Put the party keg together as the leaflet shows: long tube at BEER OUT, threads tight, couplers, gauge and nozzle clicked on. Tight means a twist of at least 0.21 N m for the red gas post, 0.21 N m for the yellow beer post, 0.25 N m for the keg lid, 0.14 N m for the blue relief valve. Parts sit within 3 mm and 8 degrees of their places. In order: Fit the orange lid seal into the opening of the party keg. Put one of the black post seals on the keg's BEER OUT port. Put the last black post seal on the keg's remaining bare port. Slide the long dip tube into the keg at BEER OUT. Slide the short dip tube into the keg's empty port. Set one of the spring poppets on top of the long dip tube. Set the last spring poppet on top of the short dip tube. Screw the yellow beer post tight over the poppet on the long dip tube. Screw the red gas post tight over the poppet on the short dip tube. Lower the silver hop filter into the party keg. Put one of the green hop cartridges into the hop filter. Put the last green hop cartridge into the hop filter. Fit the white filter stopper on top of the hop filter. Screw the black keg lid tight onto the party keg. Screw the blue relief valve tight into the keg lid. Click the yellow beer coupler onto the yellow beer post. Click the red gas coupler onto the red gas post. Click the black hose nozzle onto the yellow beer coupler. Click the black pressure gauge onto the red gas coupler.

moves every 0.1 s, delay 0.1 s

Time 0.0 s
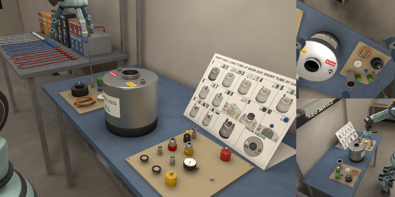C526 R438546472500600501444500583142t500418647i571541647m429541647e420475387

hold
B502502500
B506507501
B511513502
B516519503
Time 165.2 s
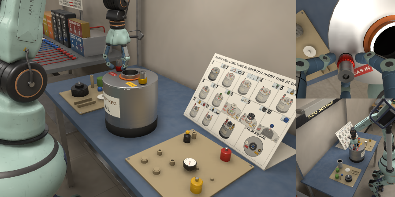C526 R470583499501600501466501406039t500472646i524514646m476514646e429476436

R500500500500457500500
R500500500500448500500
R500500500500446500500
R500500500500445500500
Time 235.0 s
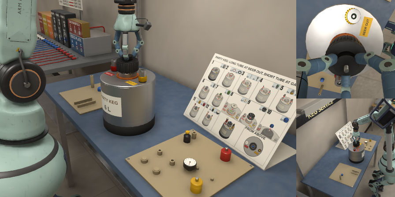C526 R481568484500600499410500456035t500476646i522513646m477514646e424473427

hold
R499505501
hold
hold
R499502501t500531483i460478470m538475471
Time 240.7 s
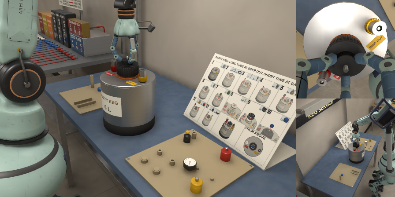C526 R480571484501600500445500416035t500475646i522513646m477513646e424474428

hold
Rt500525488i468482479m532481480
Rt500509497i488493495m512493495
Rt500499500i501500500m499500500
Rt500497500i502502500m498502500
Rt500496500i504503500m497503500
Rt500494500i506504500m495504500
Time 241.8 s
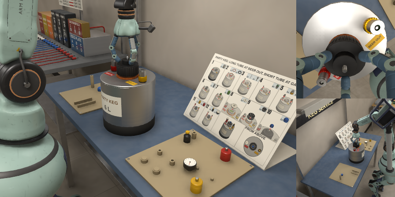C526 R480571484501600500445500416053t500465646i529517646m470517646e424474428

R499500500501453500500
R499500499501444500500
R499500499501443500500
R499500500500442500500
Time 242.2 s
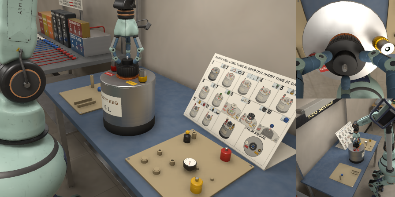C526 R480571484501600501510500401053t500465646i530517646m470518646e424474427

R500500500500442500500
R500500500500442500500
R500500500500443500500
R500500500500442500500
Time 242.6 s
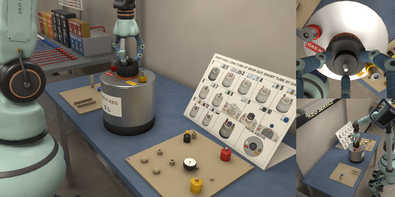C526 R480571484501600501583500444053t500465646i530517646m470518646e424473427

R500500500500441500500
R500500500500442500500
R500500500500443500500
R500500500500442500500
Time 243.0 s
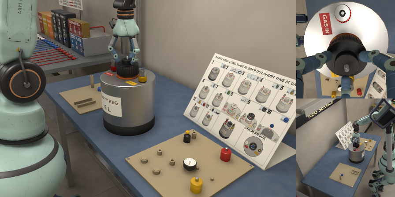C526 R480571484501600501596499529053t500465646i530517646m470518646e424473427

R500500500500442500500
R500499500500442500500
R500499500500441500500
R501500500500443500500
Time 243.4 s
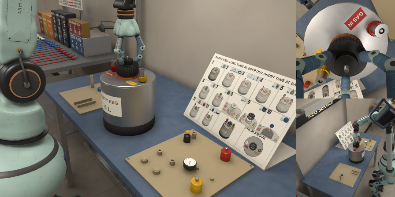C526 R480571484500600501538499592053t500465646i530517646m470518646e424473427

R501500500500442500500
R500500500500442499500
R500500500500443499500
R500500500500443500500
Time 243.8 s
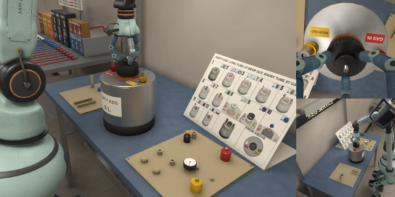C526 R480571484501600501453500588053t500465646i530517646m470518646e424473427

R500500500500447500500
R500500500500466500500
R500500500500488500500
R500500500
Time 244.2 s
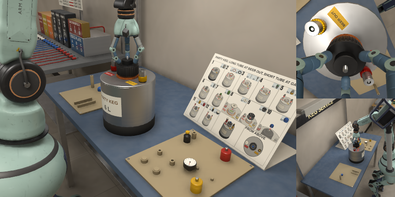C526 R480571484500600500410500544053t500465646i530517646m470518646e424474427

hold
hold
hold
R500500501
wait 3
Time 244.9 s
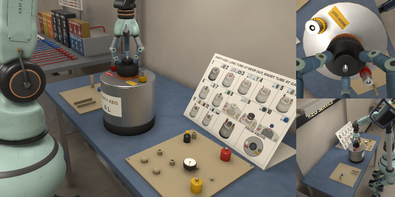C526 R480571484500600500410500544053t500465646i530517646m470518646e424474427

Rt500511500i491494500m510494500
Rt500504499i496498499m505497499
Rt500503500i498499500m503498500
Ri497498500
Rt500499500i497498501
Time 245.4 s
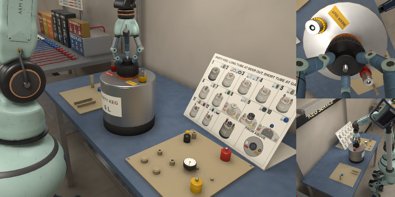C526 R480571484500600501410500544043t500471646i525515646m474515646e424474427

Rt500499500
Rt500502500i499499500m502499500
Rt500508498i492495497m510494497
Rt500514496i485491493m517490493
Rt500515494i481489490m519489491
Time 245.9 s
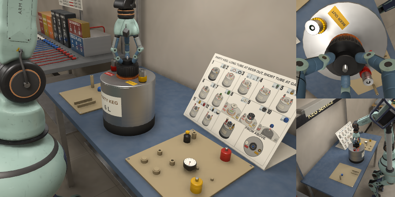C526 R480571484500600501410500544040t500472646i523513647m475514647e424474427

R500500500500513500500
R500500500500536500500i482490491
R500500500500552500500t500513495
R500500500500557500500
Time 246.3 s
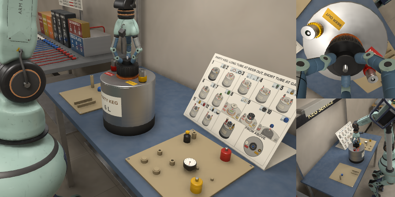C526 R480571484500600501424500565037t500474646i523513646m477514646e424474427

R500500500500558500500
R501500500500558500500
R501500500500557501500
R500500500500558501500
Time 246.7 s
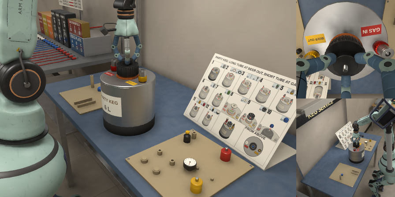C526 R480572484501600501500499600037t500474646i523513646m477514646e424474427

R500500499500557500500
R500499499500558500500
R500499499500557500500
R500500499500558500500
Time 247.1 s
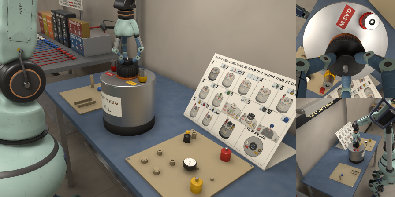C526 R480572484500600501583499556037t500474646i523512646m477515646e424474427

R500500499500558500500
R500499499500558501500
R500499499500557501500i480492491m516488492
R500500499500558500500
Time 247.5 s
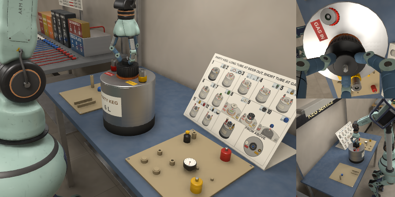C526 R480572484500600501598500482037t500473646i523512646m477515646e424474427

R499500499499558500500
R499499499499557500500
R499500499500557500500
R499500499500557500500
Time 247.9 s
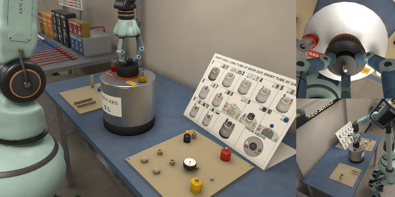C526 R480572484501600500549500413037t500473646i523513646m477514646e424474428

R499499500500558501500
R499500500500558501500
R499500500500545500500
R499499500500522500500
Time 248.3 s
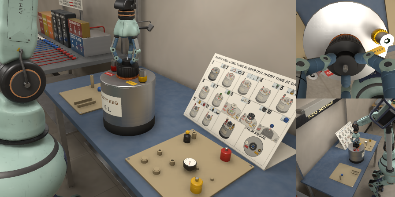C526 R480572484500600501466501406037t500473646i523513646m477514646e424474428

hold
hold
Rt500510496i485494494m512491494
R499499500500500500500t500503499i495498499m504497499
Rt500499500i501500500m499501500
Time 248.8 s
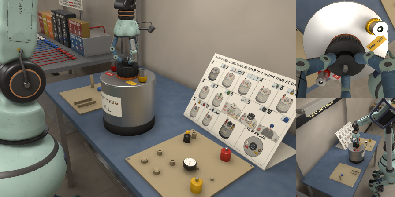C526 R480572484501600501448501415038t500473646i523513646m476514646e424474427

Rt500497500i503502500m497502500
Rt500496500i504503500m496502500
R500500500t500494500i505504500m495503500
Rt500496500m496502500
hold
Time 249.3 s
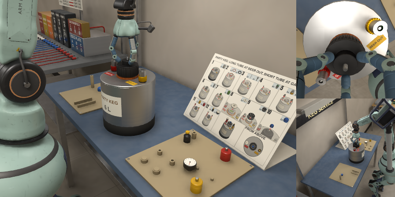C526 R480572484501600501448501414048t500468646i527515646m473516646e424474427

R500500500500496500500
R500500500500476500500
R500500500500454500500
R500500500500445500500
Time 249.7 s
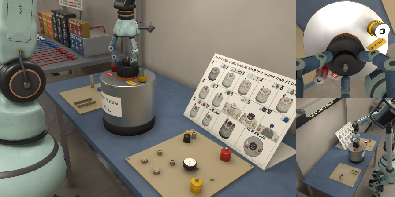C526 R480572484500600501462501407053t500466646i530517647m470517646e424474427

R500500500500444500500
R500500500500442500500
R500500500500441500500
R500500500501443500500
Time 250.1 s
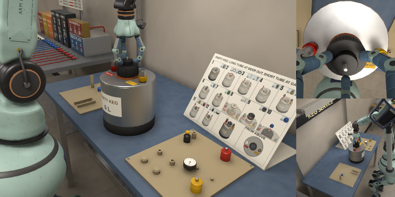C526 R480572484500600500545500411053t500466646i530517647m470517646e424474428

R500500500501443500500
R500500500500443499500
R500500500500444499500
R500500500500443500500
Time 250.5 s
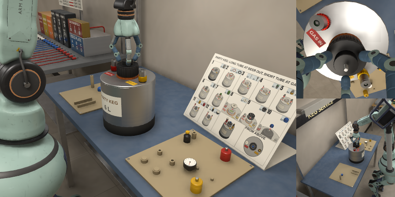C526 R480572484501600501597499477053t500466646i530517647m470517646e424474427

R500500500500442500500
R500500500500443500500
R500500500500443500500
R500500500500444500500
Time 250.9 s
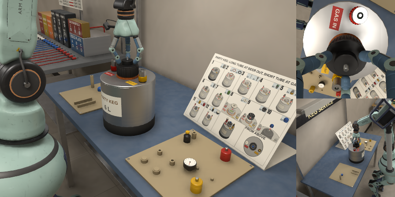C526 R480572484501600501580499560053t500466646i530517647m470517646e424474427

R500500500500442500500
R500500500500442500500
R500500500500442500500
R500500500500443500500
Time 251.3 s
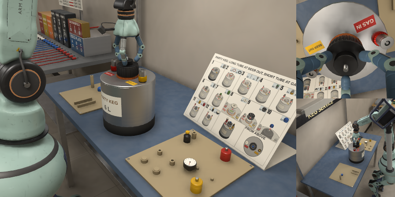C526 R480572484500600501506499600053t500466646i530517647m470517646e424474427

R500500500500443499500
R500500500500442499500
R500500500500447500500
R500500500500466500500
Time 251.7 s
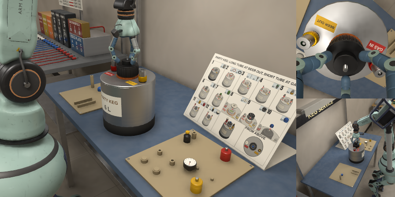C526 R480572484501600501428500569053t500466646i530517647m470517646e424474427

hold
R500500500
R500500500500500500500
hold
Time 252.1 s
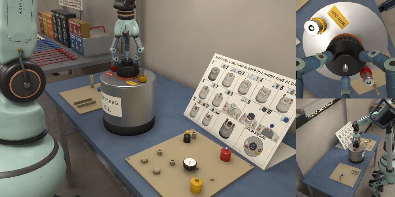C526 R480572484500600501411500545053t500466646i530517647m470517646e424474427

hold
Rt500505500i495497500m504497500
Rt500501500i498499500m501499500
Rt500506499i492495498m508495498
Rt500504500i496498500m504498500
hold
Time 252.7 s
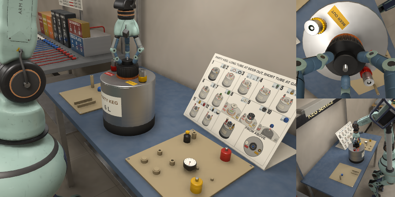C526 R480572484500600501411500545046t500469646i526515646m473516646e424474427

Rt500499500i500500501m500500501
Rt500505498i492495497m507496497
Rt500511496i485491493m515492494
R501500500500504500500t500514495i482489491m518490492
R501500500500524500500
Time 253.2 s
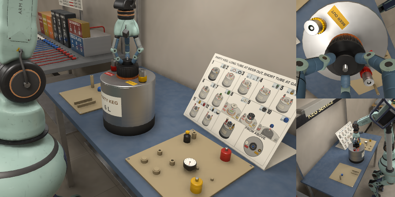C526 R480572484500600501411500546038t500473646i523513646m476514646e424474427

R500500500500546500500i483490492
R500500500500556500500i482491492m515489493
R500500500500557500500
R500500500500557501500
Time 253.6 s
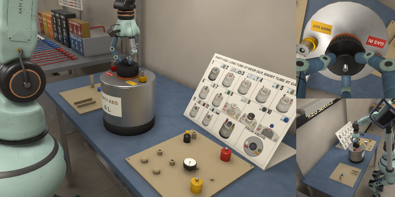C526 R480572484501600501459500591038t500473645i523513646m477514646e424474427

R500500500500557501500
R500500500500558500500
R500500500500557500500
R500500500500557500500
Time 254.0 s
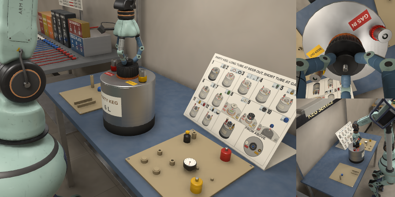C526 R480572484501600501544499590038t500473645i523513646m477514646e424474428

R500500500500557500500
R500500500500558501500
R500500499500558501500i482492492m515489493
R500500500500558500500
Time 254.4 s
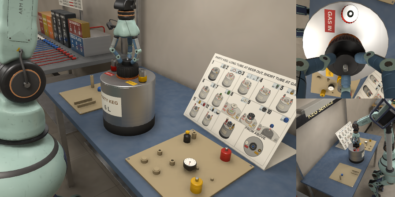C526 R480572484500600501597500524038t500473645i523513646m477514646e424474428

R500500500500558500500
R500500500500558500500
R500500500500557500500
R500500500500557500500
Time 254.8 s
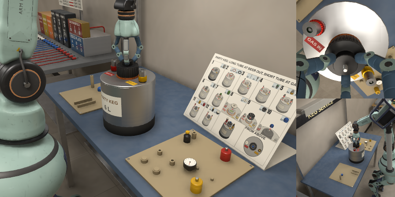C526 R480572484500600501581500441038t500473645i523513646m477514646e424474428

R500500500500558500500
R500500500500557500500
R500500500500558500500
R500500500500558500500
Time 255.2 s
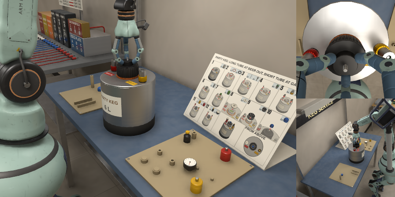C526 R480572484501600501507501400038t500473645i523513646m477514646e424474428

R500500500500554500500
R500500500500533500500
R500500500500512500500
hold
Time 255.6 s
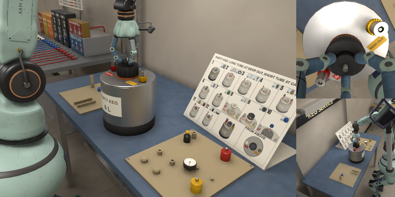C526 R480572484501600501448501415038t500473645i523513646m477514646e424474428

hold
Rt500509497i486495495m511491495
Rt500503499i495498499m504497499
Rt500499500i501500500m499501500
Rt500497500i503501500m498502500
Rt500496500i504502500m497502500
hold
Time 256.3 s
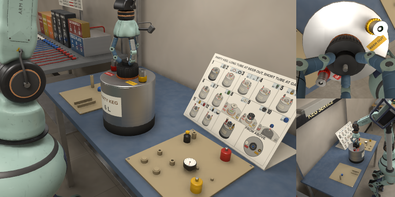C526 R480572484501600501447501415042t500471646i525514646m475515646e424474428

Ri503502500m498501500
Rt500498500m498501500
R500500500500496500500i502502500m498501500
R500500500500476500500
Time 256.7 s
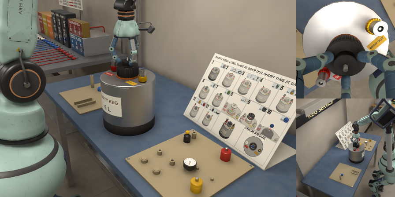C526 R480572484501600501447501415049t500468646i528516646m472516646e424474428

R500500500500455500500t500499501
R500500500500446500500m499500501
R500500500500443500500
R500500500500443500500
